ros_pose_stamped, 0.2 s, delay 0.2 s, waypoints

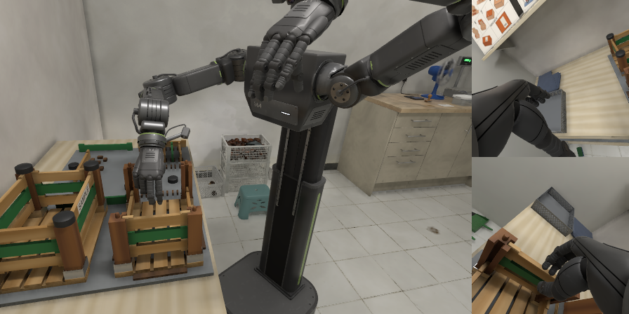R 559 29 203, 1 1 -100, 59 80 2, 17, tips 12 24 105, 20 54 105, 5 54 105, -9 34 55, -18 33 48. L 491 290 499, 0 0 -100, -100 0 0, 81, tips 13 10 103, 18 -89 104, 3 -90 105, -11 -90 102, -24 -88 86. Base. Camera 813 531 570, -64 -64 -42, -72 69 7
right_pose: {position: {x: 0.5592, y: 0.0290, z: 0.2027}, orientation: {x: 0.313, y: 0.950, z: 0.009, w: 0.003}}
right_gripper: {position: 0.0173}
right_thumb: {thumb_x: 0.0124, thumb_y: 0.0240, thumb_z: 0.1047}
right_index: {index_x: 0.0205, index_y: 0.0539, index_z: 0.1052}
right_middle: {middle_x: 0.0049, middle_y: 0.0540, middle_z: 0.1051}
right_ring: {ring_x: -0.0086, ring_y: 0.0338, ring_z: 0.0547}
right_little: {little_x: -0.0180, little_y: 0.0329, little_z: 0.0476}
left_pose: {position: {x: 0.4912, y: 0.2901, z: 0.4985}, orientation: {x: 0.707, y: -0.707, z: 0.000, w: 0.002}}
left_gripper: {position: 0.0806}
left_thumb: {thumb_x: 0.0126, thumb_y: 0.0103, thumb_z: 0.1033}
left_index: {index_x: 0.0177, index_y: -0.0890, index_z: 0.1043}
left_middle: {middle_x: 0.0034, middle_y: -0.0895, middle_z: 0.1052}
left_ring: {ring_x: -0.0106, ring_y: -0.0901, ring_z: 0.1021}
left_little: {little_x: -0.0237, little_y: -0.0879, little_z: 0.0857}
base: {forward: 0.0000, left: 0.0000, turn_left: 0.000}

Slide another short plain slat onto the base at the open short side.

right_pose: {position: {x: 0.4982, y: -0.0709, z: 0.1890}, orientation: {x: 0.432, y: 0.902, z: 0.009, w: 0.001}}
right_gripper: {position: 0.0176}
right_thumb: {thumb_x: 0.0125, thumb_y: 0.0234, thumb_z: 0.1047}
right_index: {index_x: 0.0204, index_y: 0.0539, index_z: 0.1052}
right_middle: {middle_x: 0.0048, middle_y: 0.0536, middle_z: 0.1050}
right_ring: {ring_x: -0.0087, ring_y: 0.0335, ring_z: 0.0549}
right_little: {little_x: -0.0182, little_y: 0.0329, little_z: 0.0492}
left_pose: {position: {x: 0.4911, y: 0.2884, z: 0.4990}, orientation: {x: 0.707, y: -0.707, z: -0.001, w: 0.001}}
base: {forward: 0.0004, left: -0.0002, turn_left: 0.001}
